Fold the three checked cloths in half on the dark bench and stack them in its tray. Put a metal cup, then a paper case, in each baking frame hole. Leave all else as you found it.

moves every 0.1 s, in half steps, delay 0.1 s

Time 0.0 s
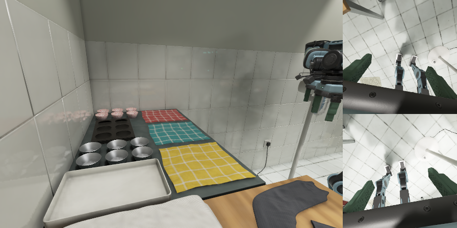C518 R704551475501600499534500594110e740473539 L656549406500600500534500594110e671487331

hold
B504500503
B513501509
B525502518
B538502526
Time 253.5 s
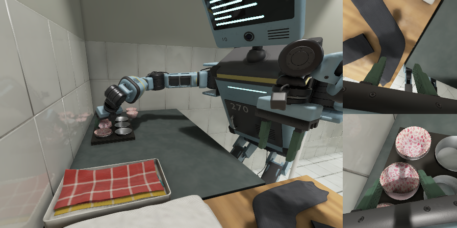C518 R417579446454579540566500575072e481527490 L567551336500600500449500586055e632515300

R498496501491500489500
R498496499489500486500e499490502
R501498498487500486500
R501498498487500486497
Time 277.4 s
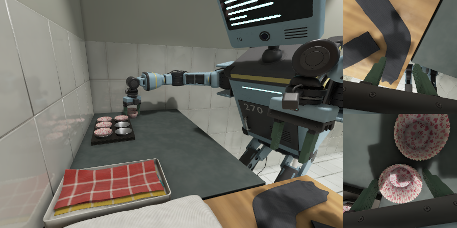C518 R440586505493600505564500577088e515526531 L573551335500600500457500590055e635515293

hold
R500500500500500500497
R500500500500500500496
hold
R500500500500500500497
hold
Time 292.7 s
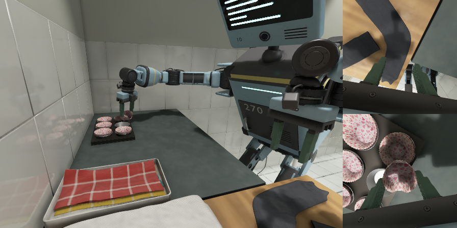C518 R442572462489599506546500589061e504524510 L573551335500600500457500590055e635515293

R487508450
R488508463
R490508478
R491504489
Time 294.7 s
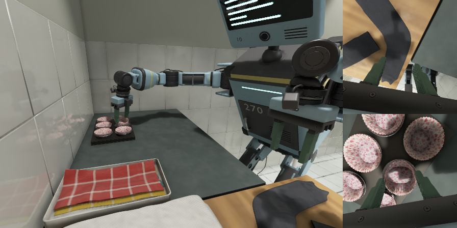C518 R438576453489599506543500590061e502524501 L573551335500600500457500590055e635515293

R501514498
R501510498
R498508499
hold
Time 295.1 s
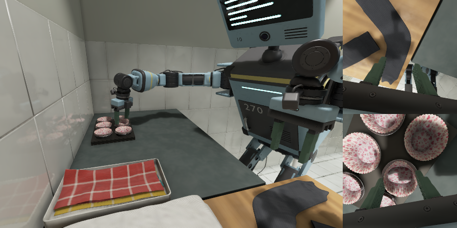C518 R438578453489599506543500590062e502525501 L573551335500600500457500590055e635515293

hold
hold
R500502500500500500507
hold
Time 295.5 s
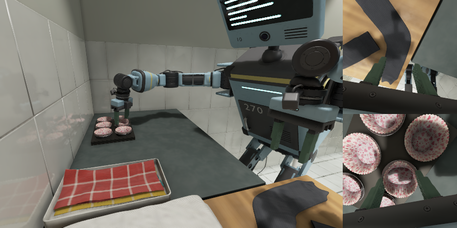C518 R438579453489599506543500590068e502525501 L573551335500600500457500590055e635515293

R500500500
hold
R500498500500500500507
hold
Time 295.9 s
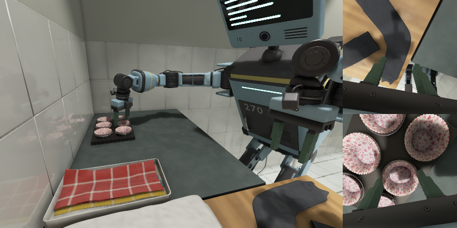C518 R438579453489599506543500590076e502525501 L573551335500600500457500590055e635515293

hold
hold
R500500500500500500507
hold
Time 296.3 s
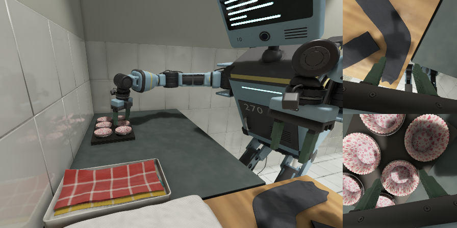C518 R438579453489599506543500590083e502525501 L573551335500600500457500590055e635515293

hold
hold
R500500500500500500505
hold
hold
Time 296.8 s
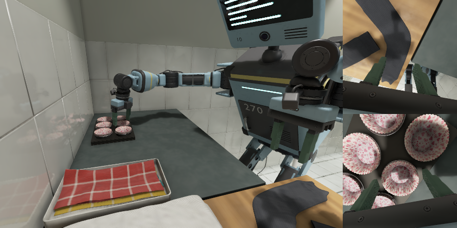C518 R438579453489599506543500590088e502525501 L573551335500600500457500590055e635515293

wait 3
R500494500
R502488501
R502476499
R504464499500498500503
R512450501499496502500
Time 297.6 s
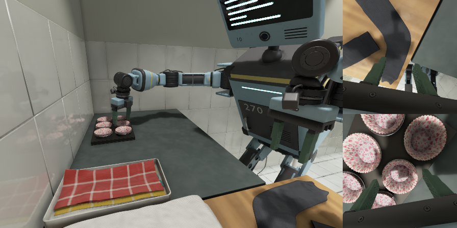C518 R438576453489599506543500590088e502524501 L573551335500600500457500590055e635515293

R520442502499492502509
R533436501500484506500
R544436500502474509510e514472546
R556444500503470511500
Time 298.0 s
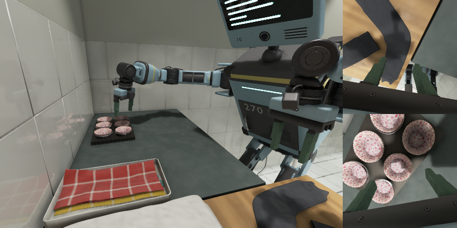C518 R444562453485599504534501594106e504519508 L573551335500600500457500590055e635514293

R565452498504468509500
R571464498502468509500
R573470499502470509500
R571478500502472509500
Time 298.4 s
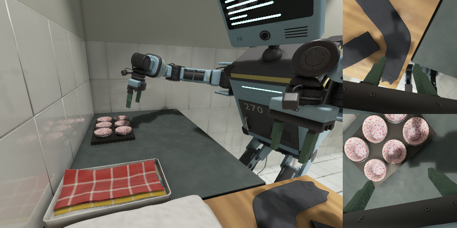C518 R456553453477597502514501599110e507517516 L573551335500600500457500590055e635514293

R563484498502476507500
R553492497501480504500
R540494497501484504500
R527496500499490502500
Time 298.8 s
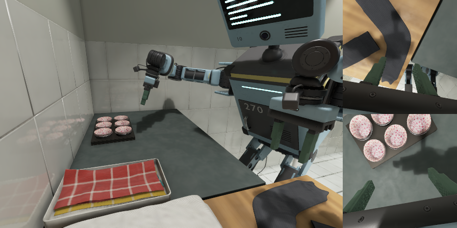C518 R471549453470595498494500600110e511516525 L573551335500600500457500590055e635514293

R515498498499494502500
R506500500
hold
hold
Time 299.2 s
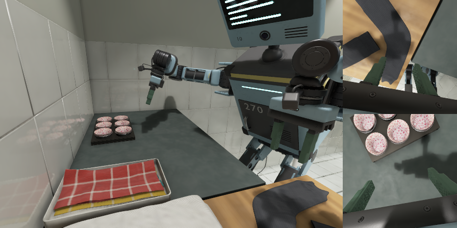C518 R474549452469595497490500599110e511516526 L573551335500600500457500590055e635514293

hold
hold
hold
hold
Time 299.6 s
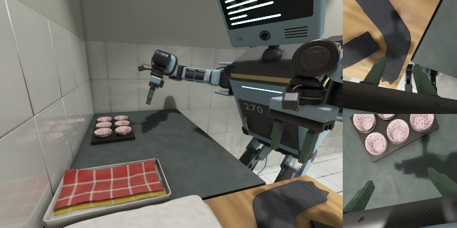C518 R474549453469595497490500600110e511516526 L573551335500600500457500590055e635514293

hold
hold
hold
hold
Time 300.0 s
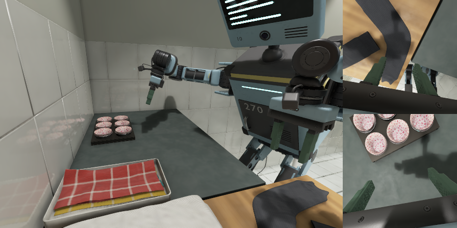C518 R474549452469595497490500600110e511516526 L573551335500600500457500590055e635514293

done
